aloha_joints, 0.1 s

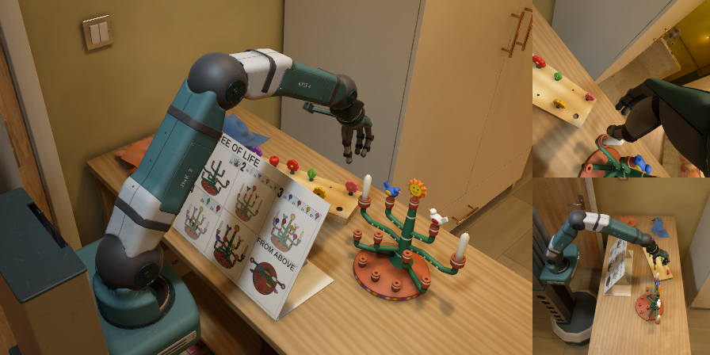R joints -3 32 86 28 -8, 701 44 238, -5 -9 -99, 98 17 -6, 33, tips 15 22 124, 21 70 125, 4 71 125. Torso joints 638. Base. Camera -211 -673 1015, 52 60 -60, 76 -65 1
[-0.053, 0.561, 1.506, 0.485, -0.147, 0.35, 0.015, 0.022, 0.124, 0.021, 0.070, 0.125, 0.004, 0.071, 0.125, 0.638, 0.000, 0.000, 0.000]

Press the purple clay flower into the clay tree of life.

[-0.132, 0.592, 1.499, 0.464, -0.096, 0.35, 0.015, 0.022, 0.124, 0.022, 0.070, 0.125, 0.004, 0.070, 0.125, 0.638, 0.000, 0.000, 0.000]
